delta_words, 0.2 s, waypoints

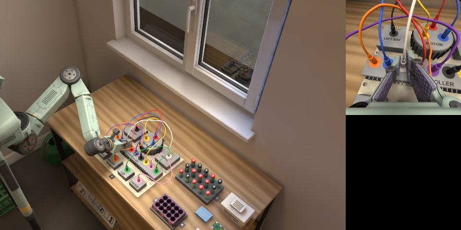R -182 1314 1079, 47 61 63, 80 0 -60, 11. Base. Camera 2170, 3 71 70, 100 -4 0

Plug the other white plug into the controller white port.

R right 0 close 5 B500500500
